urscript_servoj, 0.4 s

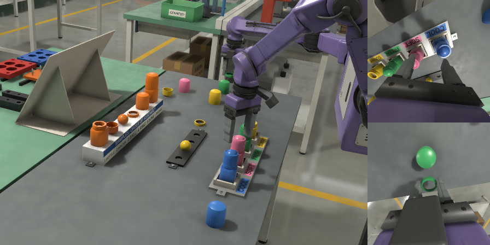R joints 80 66 99 58 -60 -105 -60, 539 -581 73, 1 0 -100, 99 -10 1, 40. L joints 157 17 24 124 -21 -52 18, 404 155 140, 0 0 -100, 63 78 0, 66. Torso joints 705. Base. Camera 318 1276 682, 19 -88 -42, -96 -25 9
servoj([1.3931, 1.1580, 1.7226, 1.0089, -1.0495, -1.8322, -1.0464]) # right
rq_move(148) # right
servoj([2.7328, 0.2907, 0.4177, 2.1671, -0.3581, -0.9122, 0.3098]) # left
rq_move(75) # left
set_torso([0.705])
set_base([0.000, 0.000, 0.0000])

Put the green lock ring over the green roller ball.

servoj([1.4913, 1.2887, 1.6816, 1.5034, -0.9591, -1.9536, -0.6206]) # right
rq_move(169) # right
servoj([2.8644, 0.3787, 0.0635, 2.1964, -0.3328, -0.8885, 0.4522]) # left
set_torso([0.704])
set_base([0.000, 0.000, -0.0002])
